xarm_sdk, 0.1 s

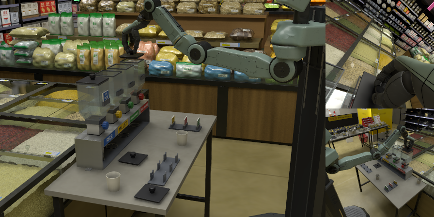R 614 -597 1143, -1 0 -100, 66 -75 0, 15, tips 20 39 148, 31 73 150, 7 73 149, -14 51 67. Base. Camera 1031 1436 1512, -26 -91 -32, -96 28 -1
arm.set_servo_cartesian([614.5, -597.2, 1143.0, -179.9, 0.4, 41.4])
arm.set_gripper_position(114)
arm.move_thumb(20.0, 38.5, 148.4)
arm.move_index(30.7, 73.5, 149.9)
arm.move_middle(7.1, 72.8, 149.3)
arm.move_ring(-14.2, 50.9, 67.2)
base.move(0.0, 0.0, 0.0)

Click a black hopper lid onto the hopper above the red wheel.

arm.set_servo_cartesian([618.8, -593.4, 1141.8, -179.9, 0.3, 41.6])
arm.set_gripper_position(5)
arm.move_thumb(22.9, 68.1, 137.3)
arm.move_index(28.1, 58.3, 144.6)
arm.move_middle(6.9, 59.0, 143.2)
arm.move_ring(-14.2, 51.0, 67.1)
